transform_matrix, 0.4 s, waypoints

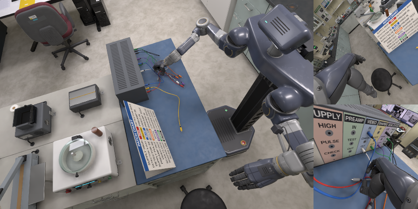R 533 -395 911, 21 15 -96, 58 -82 0, 11, tips 17 28 107, 17 66 108, 7 43 74, -10 40 66, -22 39 60. L 377 432 1260, 0 0 -100, -100 0 0, 96, tips 15 12 123, 21 -106 124, 4 -106 125, -13 -107 122, -28 -104 102. Base. Camera 639 438 1994, -2 -47 -88, -96 26 -12
right matrix: 0.788 0.578 0.213 0.533 0.557 -0.816 0.153 -0.395 0.262 -0.002 -0.965 0.911; gripper: 0.011; thumb: 0.017 0.028 0.107; index: 0.017 0.066 0.108; middle: 0.007 0.043 0.074; ring: -0.010 0.040 0.066; little: -0.022 0.039 0.060
left matrix: 0.000 -1.000 -0.002 0.377 -1.000 0.000 -0.001 0.432 0.001 0.002 -1.000 1.260; gripper: 0.096; thumb: 0.015 0.012 0.123; index: 0.021 -0.106 0.124; middle: 0.004 -0.106 0.125; ring: -0.013 -0.107 0.122; little: -0.028 -0.104 0.102
base: 0.000 0.000 0.000

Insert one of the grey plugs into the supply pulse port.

right matrix: 0.766 0.611 0.202 0.559 0.590 -0.792 0.157 -0.373 0.256 0.000 -0.967 0.868; thumb: 0.018 0.028 0.106; little: -0.021 0.040 0.059
left matrix: 0.000 -1.000 -0.002 0.377 -1.000 0.000 0.000 0.432 0.000 0.002 -1.000 1.261
